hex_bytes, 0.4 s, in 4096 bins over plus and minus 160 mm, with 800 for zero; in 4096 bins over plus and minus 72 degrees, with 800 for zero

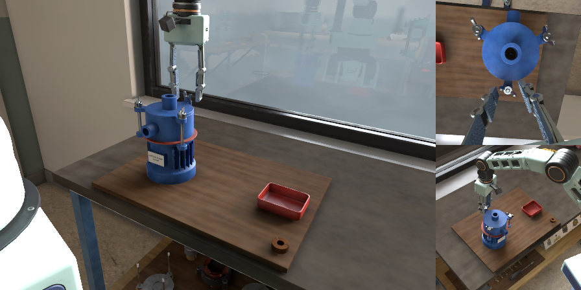R -71 211 764, 0 100 1, -98 0 19, 47. Base. Camera 423, 2 42 91, 100 -4 0

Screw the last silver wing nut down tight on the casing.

8008007FD80680A24CA85800800800
